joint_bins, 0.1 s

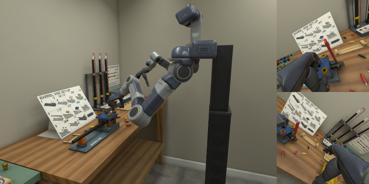R joints 54 81 -68 123 60 -96 59, 443 -185 275, 0 0 -100, 100 0 0, 96, tips 15 -12 123, 21 106 124, 4 106 125, -13 107 122, -28 104 102. L joints 27 45 -69 103 11 -89 66, 532 70 149, 12 -15 -98, -97 -24 -9, 27, tips 16 -18 106, 16 -77 107, 6 -44 69, -10 -41 60, -21 -39 54. Torso joints 650. Base. Camera -58 1121 501, 37 -91 -20, -93 -37 -2

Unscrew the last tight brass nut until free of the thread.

128 128 128 128 128 128 128 255 128 128 128 128 128 128 128 128 128 128 128 128 128 128 128 134 127 121 135 125 135 118 73 128 128 128 128 128 128 128 128 128 128 127 129 128 128 128 128 128 128 128
